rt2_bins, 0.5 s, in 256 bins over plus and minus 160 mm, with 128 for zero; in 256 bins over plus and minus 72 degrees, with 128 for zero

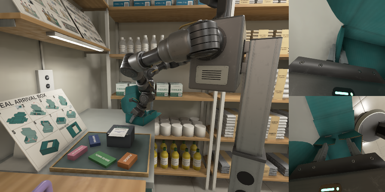R 568 -186 74, 1 0 -100, -99 -11 -1, 60. L 571 14 25, 55 5 -83, 10 -100 0, 10. Base. Camera -81 819 396, 55 -81 -18, -83 -56 1

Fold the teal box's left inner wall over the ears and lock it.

0 128 127 128 128 128 128 110 129 128 125 128 128 128 239 128 128 128
